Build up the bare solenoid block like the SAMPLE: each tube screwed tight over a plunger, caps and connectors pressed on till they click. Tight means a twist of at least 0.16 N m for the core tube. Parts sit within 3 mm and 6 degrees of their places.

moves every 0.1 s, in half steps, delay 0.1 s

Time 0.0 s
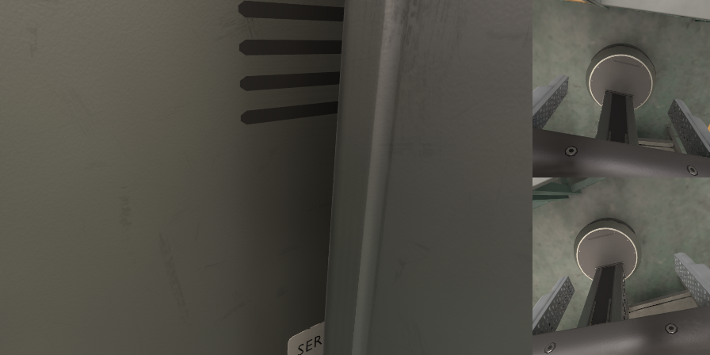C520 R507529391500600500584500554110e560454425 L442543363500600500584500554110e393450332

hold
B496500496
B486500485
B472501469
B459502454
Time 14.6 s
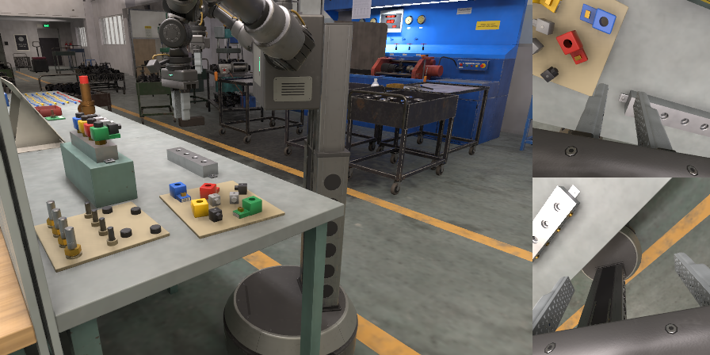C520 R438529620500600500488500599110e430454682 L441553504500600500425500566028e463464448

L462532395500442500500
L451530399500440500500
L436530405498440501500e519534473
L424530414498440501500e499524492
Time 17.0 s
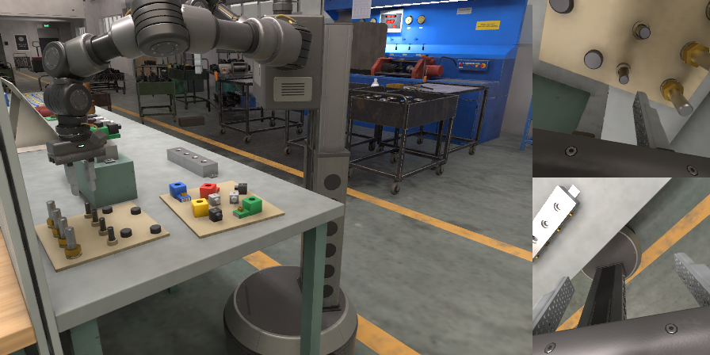C520 R438529620500600500488500599110e430454682 L391587460500600500432500426028e447495451

L504544494
L501538497
L500524500
L501510502
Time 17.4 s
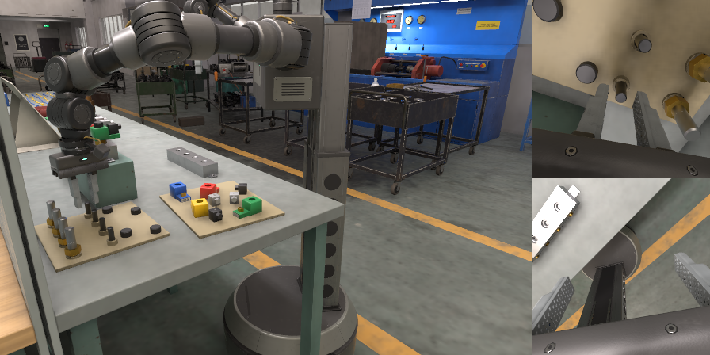C520 R438529620500600500488500599110e430454682 L392595459500600500432500427028e447499451

hold
hold
L500500500501500502472
hold
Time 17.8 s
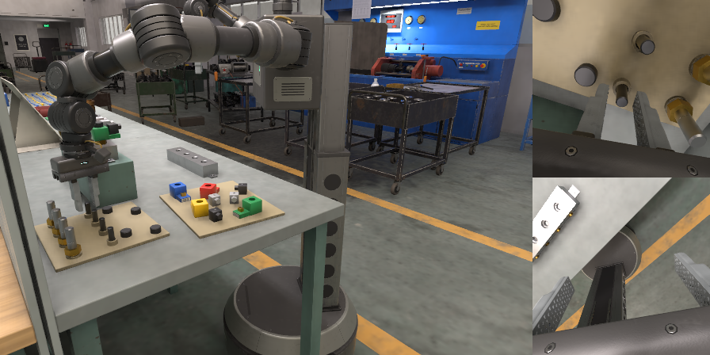C520 R438529620500600500488500599110e430454682 L392596459500600500432500427028e447500451

L500500500500500500500
hold
hold
hold
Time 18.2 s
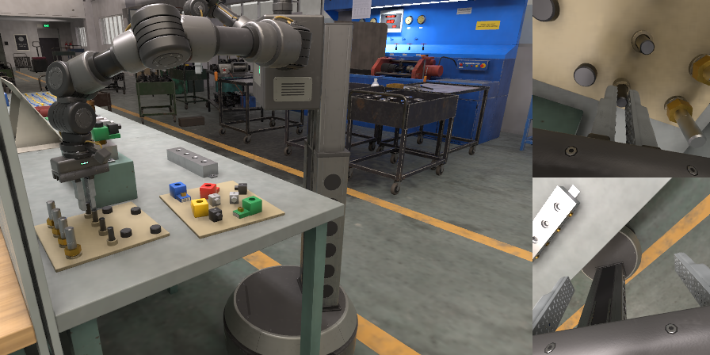C520 R438529620500600500488500599110e430454682 L392596459500600500432500427011e447500450

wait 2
L500486500
L505472502500498500500e507476495
L521462509500488500500
L543464517500478500500
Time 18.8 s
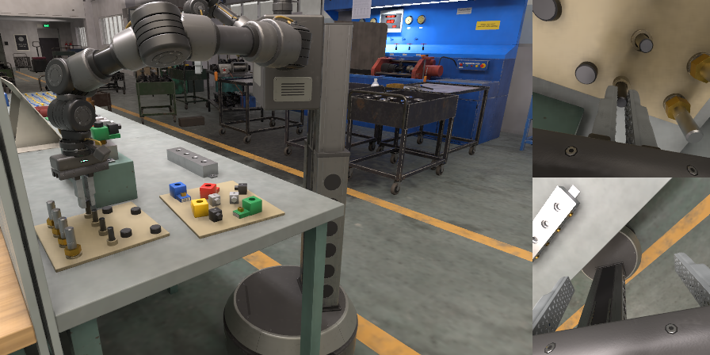C520 R437529620500600500488500599110e430454682 L392594459500600500432500426010e448498450

L572472529500470500500
L594482540500466500500
L605486553500460500500
L604486561501456497500
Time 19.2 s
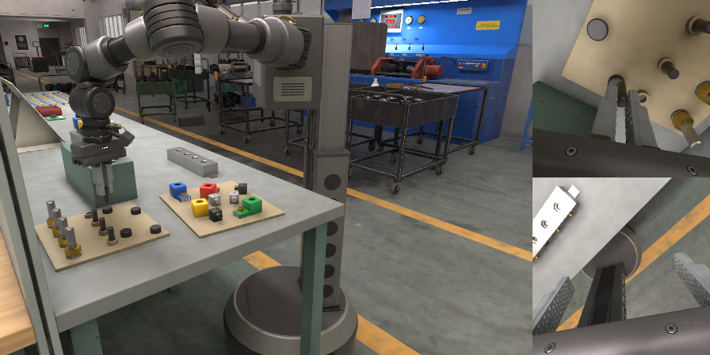C520 R438529620500600500488500599110e430454682 L405588464499600500447499415010e457495442

L600486572501452497500e530494479
L594486579501450497500e515492490
L585488589502448499500e493482509
L577492594502446499500e474476521
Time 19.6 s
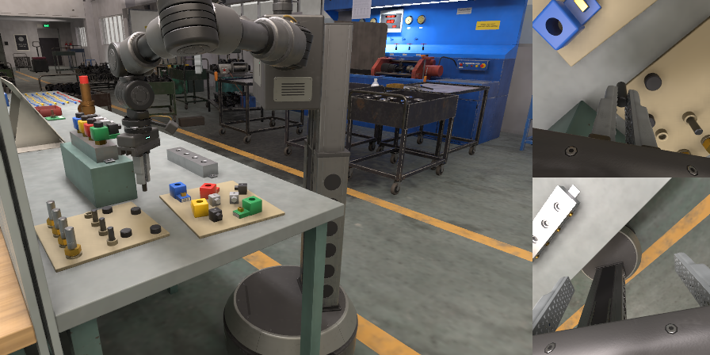C520 R438529620500600500488500599110e430454682 L424585477499600500476499403010e464494437

L565496603501444497500e446478543
L555498609501442497500e428486561
L540500615501442497500
L529502620502442499500
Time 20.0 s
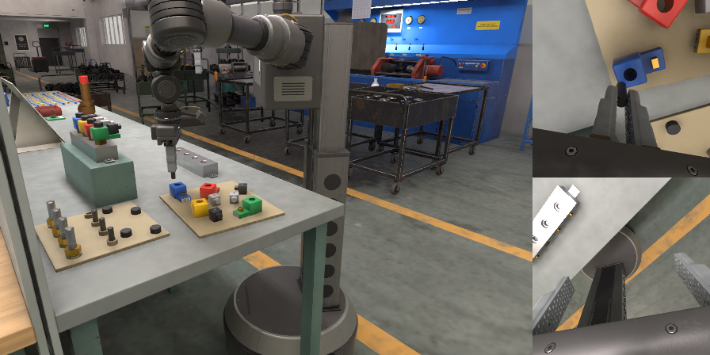C520 R438529620500600500488500599110e430454682 L439584499499600500518500402010e451490448

L514500621500440500500
L504500623500440500500
L494500623502440499500e424490628
L486500622502442499500
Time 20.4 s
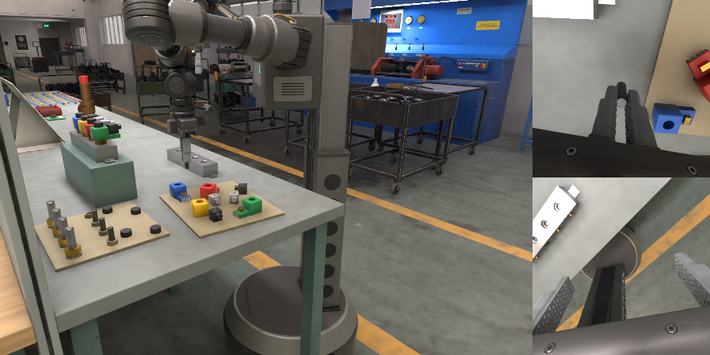C520 R438529620500600500488500599110e430454682 L441584520499600499551500414010e437490466

L479500619502442499500
L472500619500444500500
L465500617500446500500
L462500614501450502500
